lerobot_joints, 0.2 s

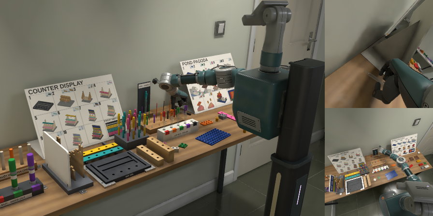R joints 79 5 -97 33 52 -94 114, 707 -167 19, -1 -8 -100, 13 -99 8, 11, tips 17 29 106, 18 65 107, 7 44 74, -10 40 66, -22 39 60. Torso joints 630. Base. Camera -709 1152 785, 71 -60 -37, -64 -77 4
{"j1.pos": 78.8, "j2.pos": 5.2, "j3.pos": -96.8, "j4.pos": 32.6, "j5.pos": 52.1, "j6.pos": -93.9, "j7.pos": 113.8, "grip.pos": 11, "thumb_x.pos": 17.2, "thumb_y.pos": 28.7, "thumb_z.pos": 106.0, "index_x.pos": 17.6, "index_y.pos": 65.4, "index_z.pos": 107.3, "middle_x.pos": 6.6, "middle_y.pos": 43.6, "middle_z.pos": 74.4, "ring_x.pos": -9.8, "ring_y.pos": 40.4, "ring_z.pos": 66.4, "little_x.pos": -21.6, "little_y.pos": 39.0, "little_z.pos": 60.2, "t1.pos": 630.1, "forward.pos": 0.0, "left.pos": 0.0, "turn_left.pos": 0.0}

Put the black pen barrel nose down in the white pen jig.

{"j1.pos": 78.7, "j2.pos": 5.7, "j3.pos": -96.7, "j4.pos": 32.5, "j5.pos": 52.0, "j6.pos": -93.5, "j7.pos": 113.5, "grip.pos": 11, "thumb_x.pos": 17.2, "thumb_y.pos": 28.5, "thumb_z.pos": 106.1, "index_x.pos": 17.6, "index_y.pos": 65.5, "index_z.pos": 107.4, "middle_x.pos": 6.5, "middle_y.pos": 43.7, "middle_z.pos": 74.5, "ring_x.pos": -9.8, "ring_y.pos": 40.3, "ring_z.pos": 66.4, "little_x.pos": -21.2, "little_y.pos": 39.0, "little_z.pos": 59.8, "t1.pos": 630.1, "forward.pos": 0.0, "left.pos": 0.0, "turn_left.pos": 0.0}
